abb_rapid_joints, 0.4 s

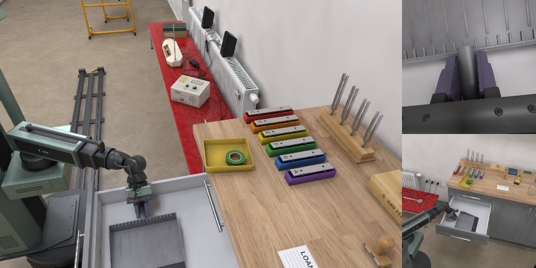R joints 31 38 26 -34 -71 -116, 447 -356 48, 0 -62 -78, -100 0 0, 22. Torso joints 337. Base. Camera 510 -1014 963, 18 74 -65, 97 -23 0
MoveAbsJ [31.4,38.4,26.0,-33.9,-70.9,-115.7], vmax, fine, tool0;
g_MoveTo 21.9;
Set_torso [337.4];
Set_base [0.0,0.0,0.0];

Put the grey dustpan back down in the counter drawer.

MoveAbsJ [31.5,39.1,26.7,-33.4,-71.0,-115.9], vmax, fine, tool0;
g_MoveTo 41.9;
Set_torso [338.6];
Set_base [0.0,-0.1,0.0];
